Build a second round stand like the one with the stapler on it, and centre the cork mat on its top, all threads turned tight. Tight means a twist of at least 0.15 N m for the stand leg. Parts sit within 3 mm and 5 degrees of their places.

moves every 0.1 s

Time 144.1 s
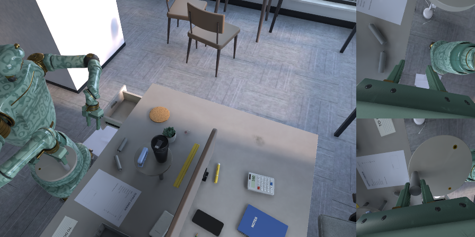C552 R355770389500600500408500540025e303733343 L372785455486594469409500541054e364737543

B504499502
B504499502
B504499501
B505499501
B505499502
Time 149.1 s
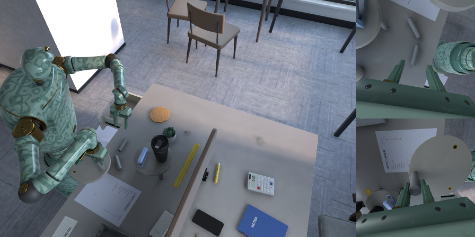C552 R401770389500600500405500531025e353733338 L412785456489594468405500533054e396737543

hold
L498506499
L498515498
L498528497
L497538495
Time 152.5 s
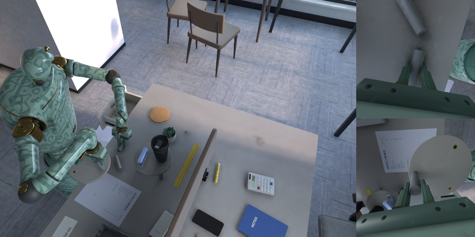C552 R401770389500600500405500531025e353733338 L407825447488594468407500535025e393759533

R500498501 L500490504
R501499505 L501483507500498500500
R503502511 L502478511500494501500
R507505520 L503476517500487503500
R511507528 L503477522500480505500
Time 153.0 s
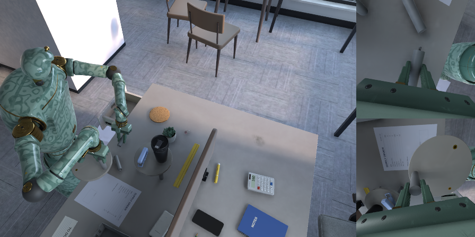C552 R403771393500600500405500531025e358734341 L408816452489594467403498526025e394755540

R514509534 L503481526500473508500
R516510538 L502484529500467510500
R516511539 L501486531499465511500
R515511538 L501487531499464511500
R515511538 L501487531499464512500e485507534
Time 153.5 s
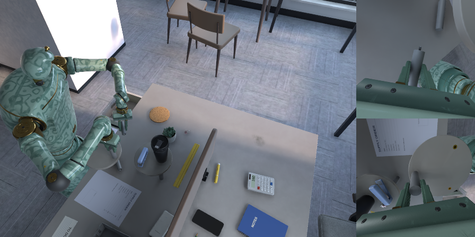C552 R411777411500600500405500531025e375738353 L410808467494592461405482473025e389754559

R516510538 L502487531498464512500
R516511538 L502487531497464513500
R516510538 L501487530497465513500
R519510537 L501487530497464514500
R521510534 L501487530496465514500
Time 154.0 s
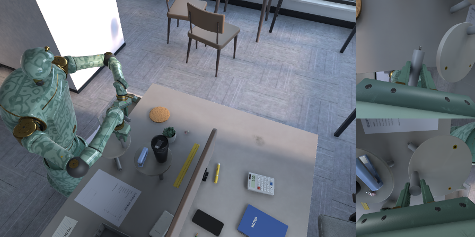C552 R422785434500600499405500531025e389741371 L411800485501589454456460420025e379757576

R524511532 L501487531495465515500
R527511531 L502486531495466516500
R528510530 L502486530495466516500
R528510530 L501487530494466516500
R528510529 L501487530493467516500
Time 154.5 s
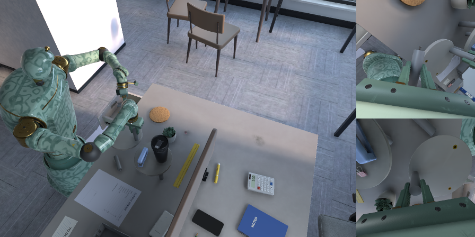C552 R436792451499600499405500531025e396744392 L412793502508585448527448419025e366757589

R527510528501500500500 L501486530493468517500
R523513524 L502486530493467518500
R518515518 L502487531492467518500
R511517511 L501486531492468518500
R505518505 L501486530491469518500
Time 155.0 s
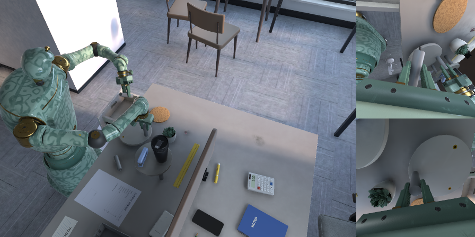C552 R448801462500600500405500531025e398747410 L413786519514581442582458462025e352754599

R502515501 L501488526492473517500
R500511500 L501490523493477515500
R499506499 L501492516495484511500
R499504499501500500521 L500495510497490507500
L500497504498495503500
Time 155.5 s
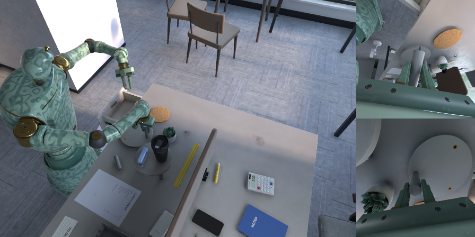C552 R448807463501600500405500531043e397751411 L414781530517577439598479500025e345751603

hold
hold
hold
L499499500
hold
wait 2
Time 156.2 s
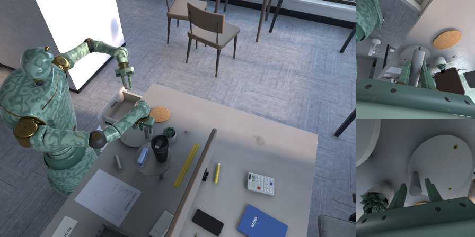C552 R448808462500600500405500531046e397751411 L414781530517577438598479501025e344751603

R499492500 L500500495
R499484500500499500500 L501501490
R497475499501495500500 L501503483
R493469499503489499500 L502504476
R486468499506479497500 L503505469
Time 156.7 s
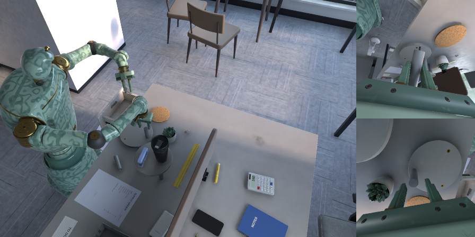C552 R446796463501600504402501519046e398746408 L415783522517577438598479501025e349753601

R480471499509469494500 L503506464
R476475499511460492500 L503507463e524510484
R473479499511456489503 L503506463
R471480499511455486500 L503506463
R470480499511454484500 L503506463
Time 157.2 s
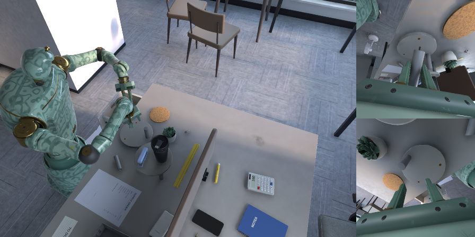C552 R433784462510596527418524447049e395744387 L417787501517577438598479501025e362760591

R471480499510455481500 L503507463
R471480500509456479500 L504507464
R473480499508459478500 L504505465
R476482499507465479500 L503503466
R481487500505474484500 L501501467
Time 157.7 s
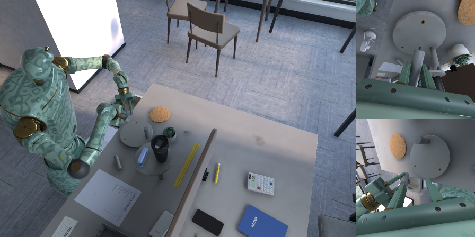C552 R419774462517585550489552415049e388746370 L420790482517577438598479501025e373765578

R488492500503484490500 L501499471
R494496500501492495500 L501497476
L500496481
L499497487
L499497491
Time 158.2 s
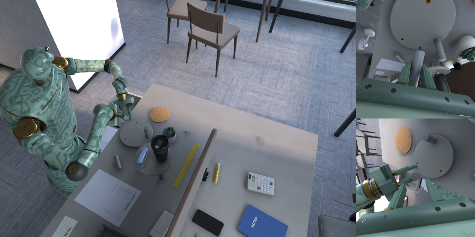C552 R416772462517583553502553415049e386746367 L420789471517577438598479502025e380766569

hold
L499499499
hold
hold
R502502502501500500500 L500499500501500500500
R504507503
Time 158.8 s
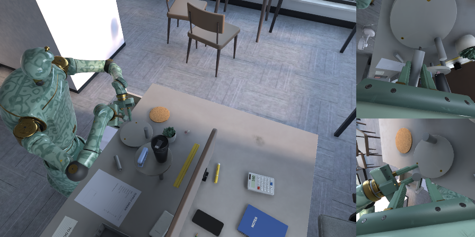C552 R417773462517583553501554416049e386747368 L420789470517577439598479501025e381766568

R506512506
R507516509
R507518511
R505518511
R503513508501500499500
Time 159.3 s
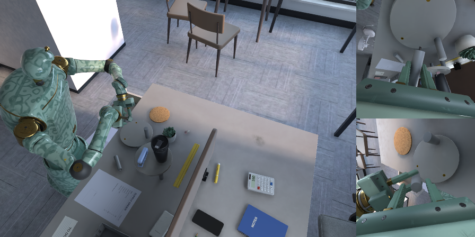C552 R421782467516583553501554416049e388751372 L420789470517577439598479501025e381766568

R501508505
R500504503
hold
hold
R499499499500500500460
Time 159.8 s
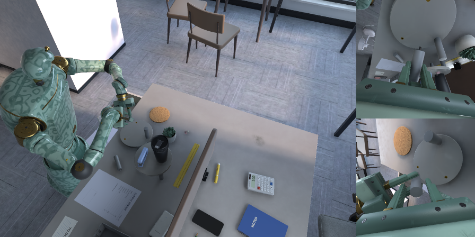C552 R421784469517582554502555416049e388753373 L420789470517577439598479501025e381766568

R499499499500500500460
R500499500500500500466
hold
hold
hold
L499500500500500500524
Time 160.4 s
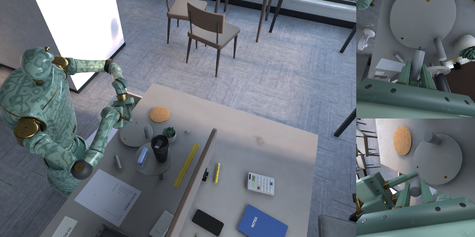C552 R421784468517583554502554416025e388753373 L420789470517577439598479502025e381766568

hold
hold
hold
L499496502
L498491506500501499500
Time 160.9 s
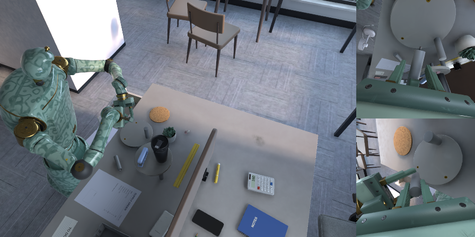C552 R421784468517582554502555416025e388753373 L420788471517577439598479501049e381766568

R499500500499497498500 L498488511501504495500
R498501499497492495500 L501488516503510490497
R498501499493483490500 L507496515507519482500
R498503498489472485500 L513507511511528473496
R497505496487464481500 L517516508513533468491
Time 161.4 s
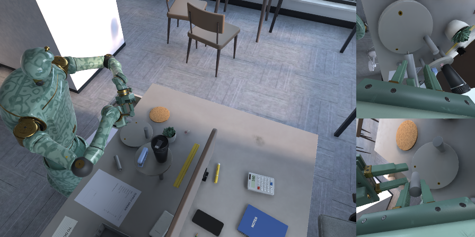C552 R421785468515586548539540417025e389749374 L424787478523578442580451466037e379761573

R496505496486458480500 L519519507515536466500e501490504
R496504496486455480500 L519520506517537466496e502489502
R496504496486454481500 L519521507519537466500
R496505496486454483500 L519521507519537467495
R497505495486453484500 L519521506520538467500
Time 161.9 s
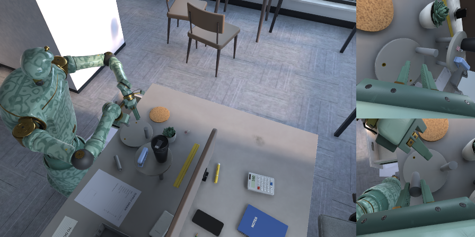C552 R419788466511593535597499474025e392738377 L435799481535578448498445416028e380756574

R497504496488453485500 L519520506521536469496
R496504496488452487500 L519520506523536469500
R496505496488452489500 L516521505521532473497
R497505496488450490500 L513526505518526478500e505498494
R497504496489450491500 L509525504512518485500e503501494
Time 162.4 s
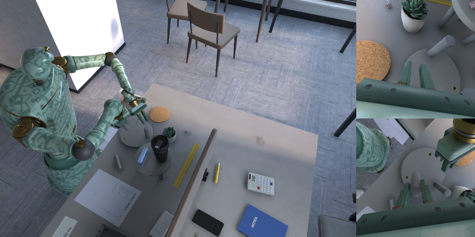C552 R417791463506598520576482563025e394729383 L444812484545577454433495426021e383754571

R496503495490450493500 L504519502507509493500e501506496
R496503495490450495500 L500512501503503498500e500506497
R496505496490450496500
R497504496491451498500 L500500500
R497503496492454499500 L499500500
